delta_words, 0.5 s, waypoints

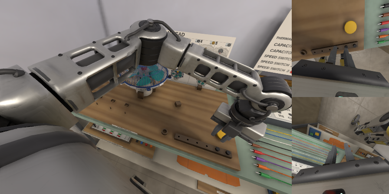R 399 214 -131, 1 100 0, -95 1 -30, 25. L 259 375 164, 0 100 0, 71 0 -71, 22. Base. Head 32 47. Camera 476, 0 73 68, 100 0 0

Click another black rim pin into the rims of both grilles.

R right 0 L right 11 down 32 near 28 ccw 1 B500500500
